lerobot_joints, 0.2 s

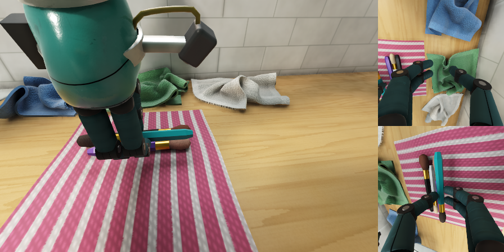R joints 88 28 -75 117 64 -96 -70, 370 20 932, 34 -3 -94, -94 7 -34, 9, tips 0 -13 145, 12 13 147, -12 13 146. L joints 103 43 -86 79 -83 79 53, 557 98 1004, 14 0 -99, 99 -6 14, 30, tips 0 24 146, 12 -23 147, -12 -23 147. Torso joints 485. Base. Head -11 35. Camera 195 -17 1059, 80 -16 -57, -19 -98 0
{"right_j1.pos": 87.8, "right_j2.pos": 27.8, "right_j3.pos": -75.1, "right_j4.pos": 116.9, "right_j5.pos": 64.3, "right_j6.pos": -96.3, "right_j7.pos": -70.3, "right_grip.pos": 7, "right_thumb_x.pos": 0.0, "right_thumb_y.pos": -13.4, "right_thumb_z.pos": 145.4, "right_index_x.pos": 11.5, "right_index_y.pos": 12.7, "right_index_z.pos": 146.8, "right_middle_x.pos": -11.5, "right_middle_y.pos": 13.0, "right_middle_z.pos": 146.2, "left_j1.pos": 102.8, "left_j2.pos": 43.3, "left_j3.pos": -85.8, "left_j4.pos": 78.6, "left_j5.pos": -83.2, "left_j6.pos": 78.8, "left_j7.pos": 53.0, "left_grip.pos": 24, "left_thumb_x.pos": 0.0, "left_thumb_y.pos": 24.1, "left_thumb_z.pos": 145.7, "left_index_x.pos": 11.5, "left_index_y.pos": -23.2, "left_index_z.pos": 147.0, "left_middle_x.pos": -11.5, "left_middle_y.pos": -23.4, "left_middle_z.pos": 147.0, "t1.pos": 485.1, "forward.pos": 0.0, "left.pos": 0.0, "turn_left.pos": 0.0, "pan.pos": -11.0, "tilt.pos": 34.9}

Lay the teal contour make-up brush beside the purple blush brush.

{"right_j1.pos": 87.7, "right_j2.pos": 26.6, "right_j3.pos": -75.5, "right_j4.pos": 116.3, "right_j5.pos": 63.3, "right_j6.pos": -95.9, "right_j7.pos": -69.9, "right_grip.pos": 0, "right_thumb_x.pos": 0.0, "right_thumb_y.pos": -3.2, "right_thumb_z.pos": 141.3, "right_index_x.pos": 11.5, "right_index_y.pos": 3.3, "right_index_z.pos": 143.4, "right_middle_x.pos": -11.5, "right_middle_y.pos": 4.4, "right_middle_z.pos": 142.6, "left_j1.pos": 102.8, "left_j2.pos": 43.3, "left_j3.pos": -85.8, "left_j4.pos": 78.6, "left_j5.pos": -83.2, "left_j6.pos": 78.8, "left_j7.pos": 53.0, "left_grip.pos": 24, "left_thumb_x.pos": 0.0, "left_thumb_y.pos": 24.3, "left_thumb_z.pos": 145.7, "left_index_x.pos": 11.5, "left_index_y.pos": -23.3, "left_index_z.pos": 146.9, "left_middle_x.pos": -11.5, "left_middle_y.pos": -23.5, "left_middle_z.pos": 147.0, "t1.pos": 485.1, "forward.pos": -0.1, "left.pos": 0.0, "turn_left.pos": 0.0, "pan.pos": -11.0, "tilt.pos": 34.9}
